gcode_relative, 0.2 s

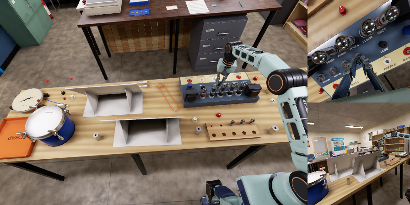R 695 65 105, 1 -1 -100, 26 97 0, 19. Base. Camera -17 503 945, 57 2 -82, -5 -100 -6

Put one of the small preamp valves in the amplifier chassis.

G91 G1 X-0.9 Y0.1 Z0.2 A0.1 B0.0 C0.0 S32.0
